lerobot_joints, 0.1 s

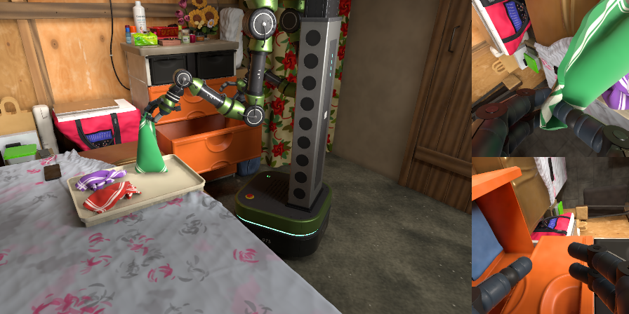R joints 6 -21 135 23 -91 -43, 449 -115 742, 71 64 -31, 24 20 95, 36, tips 0 -27 145, 12 26 147, -12 26 147. L joints 41 -2 128 -6 -94 -62, 481 491 772, 85 9 -52, -48 55 -68, 0, tips 0 9 144, 12 -6 147, -12 -5 147. Torso joints 399. Base. Camera -500 1521 1192, 43 -80 -41, -88 -47 0
{"right_j1.pos": 5.7, "right_j2.pos": -21.3, "right_j3.pos": 134.6, "right_j4.pos": 23.3, "right_j5.pos": -90.7, "right_j6.pos": -42.6, "right_grip.pos": 29, "right_thumb_x.pos": 0.0, "right_thumb_y.pos": -27.3, "right_thumb_z.pos": 145.4, "right_index_x.pos": 11.5, "right_index_y.pos": 26.0, "right_index_z.pos": 147.1, "right_middle_x.pos": -11.5, "right_middle_y.pos": 25.9, "right_middle_z.pos": 146.5, "left_j1.pos": 40.8, "left_j2.pos": -2.1, "left_j3.pos": 128.4, "left_j4.pos": -5.5, "left_j5.pos": -93.6, "left_j6.pos": -61.6, "left_grip.pos": 0, "left_thumb_x.pos": 0.0, "left_thumb_y.pos": 9.1, "left_thumb_z.pos": 143.6, "left_index_x.pos": 11.5, "left_index_y.pos": -5.6, "left_index_z.pos": 146.7, "left_middle_x.pos": -11.5, "left_middle_y.pos": -5.2, "left_middle_z.pos": 146.8, "t1.pos": 398.7, "forward.pos": 0.0, "left.pos": 0.0, "turn_left.pos": 0.0}

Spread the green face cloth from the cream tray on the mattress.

{"right_j1.pos": 5.7, "right_j2.pos": -21.3, "right_j3.pos": 134.6, "right_j4.pos": 23.3, "right_j5.pos": -90.7, "right_j6.pos": -42.6, "right_grip.pos": 28, "right_thumb_x.pos": 0.0, "right_thumb_y.pos": -26.7, "right_thumb_z.pos": 145.7, "right_index_x.pos": 11.5, "right_index_y.pos": 25.9, "right_index_z.pos": 147.1, "right_middle_x.pos": -11.5, "right_middle_y.pos": 26.0, "right_middle_z.pos": 146.7, "left_j1.pos": 38.4, "left_j2.pos": -3.7, "left_j3.pos": 133.6, "left_j4.pos": -2.0, "left_j5.pos": -96.5, "left_j6.pos": -50.6, "left_grip.pos": 0, "left_thumb_x.pos": 0.0, "left_thumb_y.pos": -16.0, "left_thumb_z.pos": 128.9, "left_index_x.pos": 11.5, "left_index_y.pos": 16.6, "left_index_z.pos": 134.1, "left_middle_x.pos": -11.5, "left_middle_y.pos": 17.4, "left_middle_z.pos": 133.9, "t1.pos": 398.7, "forward.pos": -0.1, "left.pos": 0.0, "turn_left.pos": 0.0}
